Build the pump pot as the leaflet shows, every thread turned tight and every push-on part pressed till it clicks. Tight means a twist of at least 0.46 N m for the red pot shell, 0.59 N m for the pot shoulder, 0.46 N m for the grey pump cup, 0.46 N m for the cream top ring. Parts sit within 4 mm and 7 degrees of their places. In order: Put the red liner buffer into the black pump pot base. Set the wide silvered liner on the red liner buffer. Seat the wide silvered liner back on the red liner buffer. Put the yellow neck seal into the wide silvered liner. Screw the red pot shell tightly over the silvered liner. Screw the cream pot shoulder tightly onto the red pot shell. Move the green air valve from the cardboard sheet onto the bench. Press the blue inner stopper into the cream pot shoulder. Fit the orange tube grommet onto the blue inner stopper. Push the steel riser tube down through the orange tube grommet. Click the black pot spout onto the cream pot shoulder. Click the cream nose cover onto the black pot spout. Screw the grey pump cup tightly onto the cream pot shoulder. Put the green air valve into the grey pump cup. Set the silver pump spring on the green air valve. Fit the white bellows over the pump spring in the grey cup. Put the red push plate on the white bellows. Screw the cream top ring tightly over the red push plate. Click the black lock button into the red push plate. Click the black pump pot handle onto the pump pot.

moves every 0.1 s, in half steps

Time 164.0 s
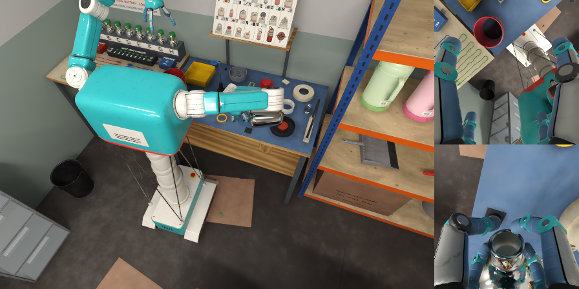C555 R509794501522598499571484568041t500482618i512500616m500537623r463500623e544709452 L420669547500600500595500469126t500573623i573500623m500427623r427500623e358647544

R504472499m500492500r508500500
R504472499499500504500m500491499r509500499
R507472497499500504500m500488498r511500498
R507472497501500504500m500487498r512500498
R507472497501500504500m500485497r514500497
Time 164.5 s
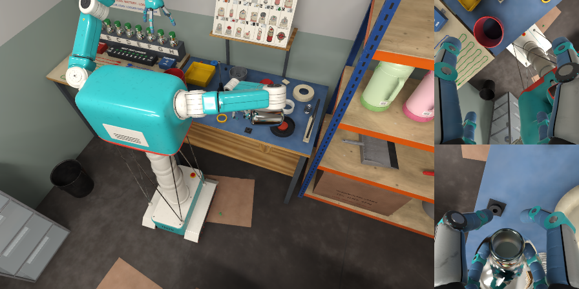C555 R511786501518598500571487569056t500469623i531500623m500538624r462500624e545703448 L420669547500600500595500469126t500573623i573500623m500427623r427500623e358647544

R509472497499500504500m500484497r515500497
R513472498499500504500m500483496r516500496
R513474498499500504500m500482496r517500496
R513474498499500504500m500480495
R514474499m500479494r518500495
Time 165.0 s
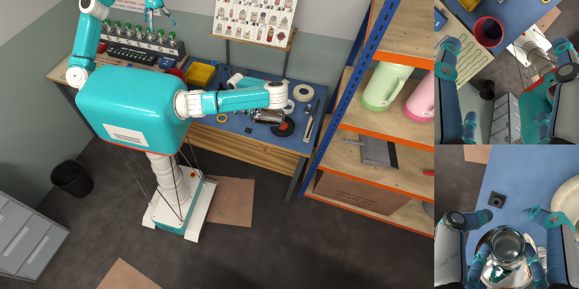C555 R513778501515599500572490569056t500469623i531500623m500538624r463500624e545697444 L420669547500600500595500469126t500573623i573500623m500427623r427500623e358647544

R514474499499500504500m500478494r519500495
R517476497501500504500m500477493r520500494
R519476497501500504500m500476493r521500494
R521476498m500475492r522500493
R521478498500500502500m500474492r523500493
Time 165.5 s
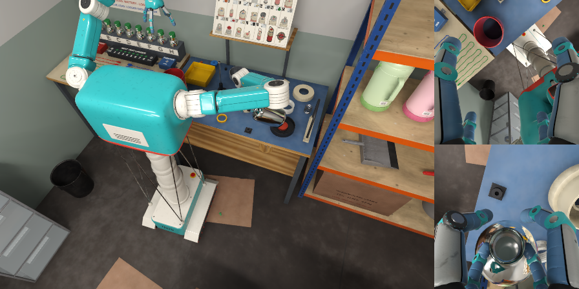C555 R518771501511599500573492568056t500469623i531500623m500538624r463500624e545691439 L420669546500600500595500469126t500573623i573500623m500427623r427500623e358647544

R519478497499500504500m500473491r524500492
R519478495499500504500m500472491
R515486497m500471490r525500492
Rm500470489r526500491
R502500498m500469489r527500491
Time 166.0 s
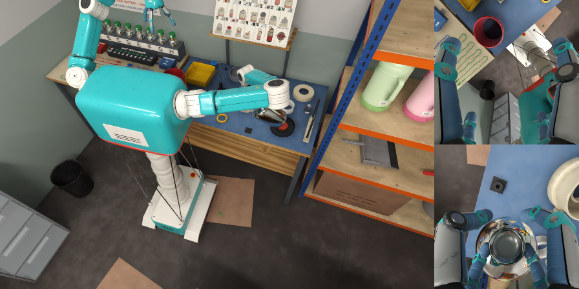C555 R521767500508600500573494568055t500469623i531500623m500537624r463500624e544687436 L420669547500600500595500469126t500573623i573500623m500427623r427500623e358647544

Rm500468488r528500490
R502500498m500467488r529500490
R509494497500500502500m500466487r529500489
R519488497501500504500r530500488
R527484497501500506500m500465486r531500488
R529482497499500506500m500464485r532500487
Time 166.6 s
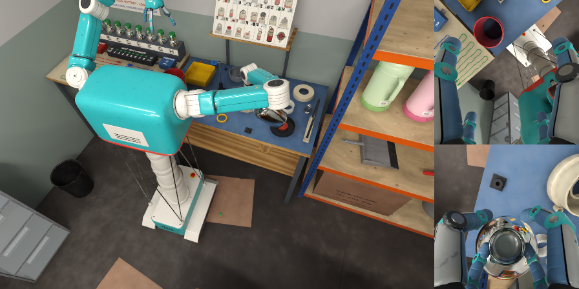C555 R524765500505600500573496568055t500469623i531500623m500537624r464500624e543685434 L420669547500600500595500469126t500573623i573500623m500427623r427500623e358647544

R527482497499498506500m500463485
R527482497501500506500m500462484r533500486
R529482497501500506500m500461483r534500486
R529484497499500504500r535500486
R529486497499500504500m500460482r535500485
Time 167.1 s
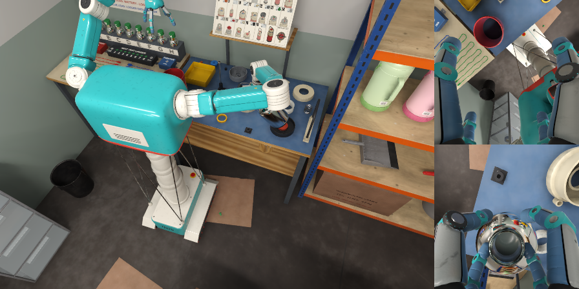C555 R532760500500600500573500568055t500469623i531500623m500537624r464500624e542683430 L420669546500600500595500469126t500573623i573500623m500427623r427500623e358647544

R531486498501500504500r536500484
R531486498501500504500r537500484
R531488496499500504500r538500483
R531488496499500504500
R531490498499500506500r539500482
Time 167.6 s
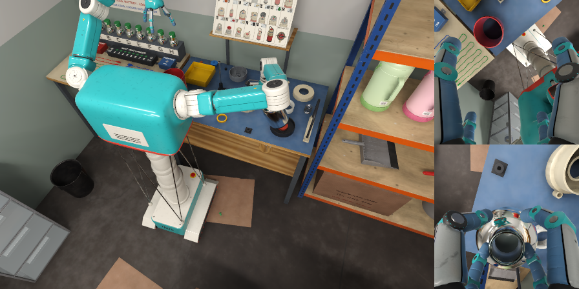C555 R540756500494600500573504568055t500469623i531500623m500537624r464500624e542681429 L420669547500600500595500469126t500573623i573500623m500427623r427500623e358647544

R531490498499502504500
R529492497499502504500
R529492497501502504500
R529494499501504504500
R529494499499504504500
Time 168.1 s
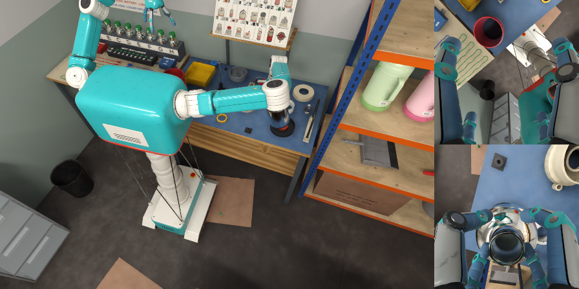C555 R547754500489599501574508567055t500469623i531500623m500537624r464500624e542682429 L420669547500600500595500469126t500573623i573500623m500427623r427500623e358647544

R529494497499504504500
R529494497500504502500
R527494497500504502500
R523496498500504502500
R521498498500504502500
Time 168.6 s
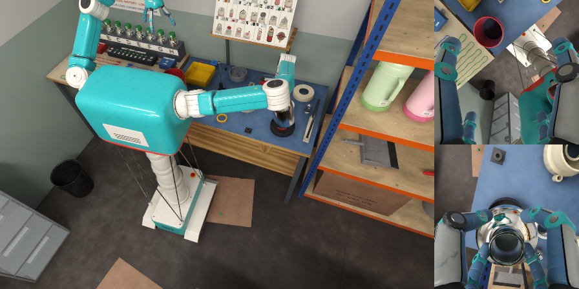C555 R554752500485599501576511564055t500469623i531500623m500537624r464500624e542683431 L420669547500600500595500469126t500573623i573500623m500427623r427500623e358647544

R521498498
R521498496500504500500
R521498496498504502500
R521498496498504502500
R521498498500504500500
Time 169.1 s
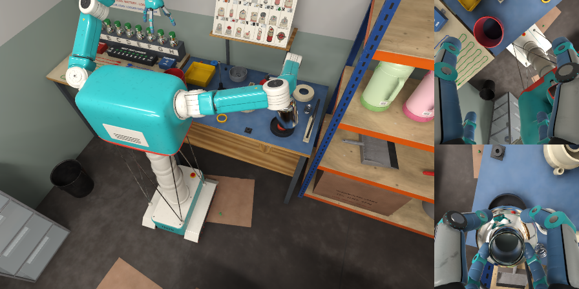C555 R559752499483599500578513561055t500469623i531500623m500537624r464500624e543684432 L420669547500600500595500469126t500573623i573500623m500427623r427500623e358647544

R519498497500504500500
R517498497500504500500
R515498497500504500500
R513500496
R511500498498502500500
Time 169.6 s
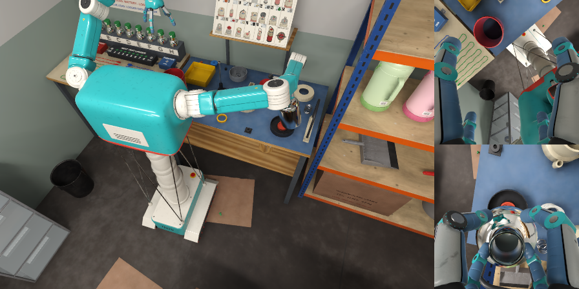C555 R562751499483598501580514558055t500469623i531500623m500537624r464500624e543685433 L420669547500600500595500469126t500573623i573500623m500427623r427500623e358647544

hold
R506500499
hold
R502500498500500500500
hold
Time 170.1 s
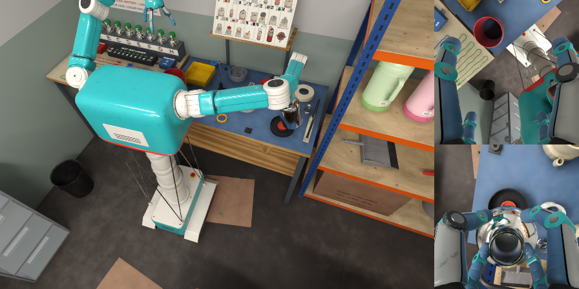C555 R563751499482598500580514558055t500469623i531500623m500537624r464500624e543685434 L420669547500600500595500469126t500573623i573500623m500427623r427500623e358647544

hold
hold
hold
R504500499500500500500
R504500499502500502500
